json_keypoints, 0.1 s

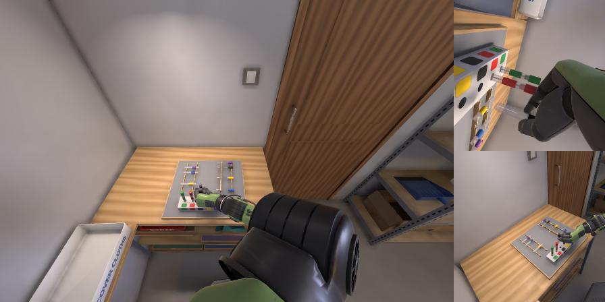R 436 -288 133, 80 -48 -35, 53 85 4, 2, tips 15 35 124, 16 60 125, 7 44 72, -10 41 64. Base. Head -51 44. Camera 101 -65 759, 45 -56 -69, -78 -63 0
{"arm": {"points": [339.4, -230.4, 175.3, 430.0, -297.5, 132.9, 441.5, -279.0, 133.7], "thumb": [15.2, 35.4, 124.1], "index": [15.9, 60.4, 125.3], "middle": [6.5, 44.1, 71.8], "ring": [-10.0, 40.9, 63.9]}, "base": [0.0, 0.0, 0.000], "head": [-0.888, 0.768]}

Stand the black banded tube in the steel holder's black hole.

{"arm": {"points": [332.4, -209.3, 156.3, 424.8, -278.7, 122.4, 435.3, -261.7, 122.3], "thumb": [15.3, 37.3, 124.0], "index": [15.9, 58.0, 124.6], "middle": [6.5, 44.0, 72.0], "ring": [-9.9, 40.4, 64.4]}}
